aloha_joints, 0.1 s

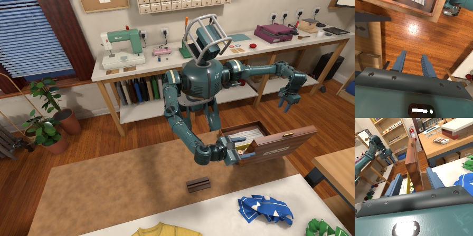R joints 91 12 -73 27 -29 82 -69, 637 -18 274, -6 98 -20, 98 3 -18, 63. L joints 91 82 -72 112 97 -108 -58, 366 406 160, 0 1 -100, -100 -2 0, 40. Torso joints 243. Base. Camera 985 -367 864, -71 12 -69, 23 97 -6
[1.593, 1.434, -1.263, 1.955, 1.690, -1.880, -1.013, 0.36, 1.581, 0.213, -1.265, 0.479, -0.502, 1.425, -1.201, 0.57, 0.243, 0.000, 0.000, 0.000]

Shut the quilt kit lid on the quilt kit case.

[1.593, 1.433, -1.264, 1.954, 1.690, -1.880, -1.012, 0.36, 1.578, 0.221, -1.266, 0.508, -0.504, 1.400, -1.191, 0.52, 0.243, 0.000, 0.000, 0.000]
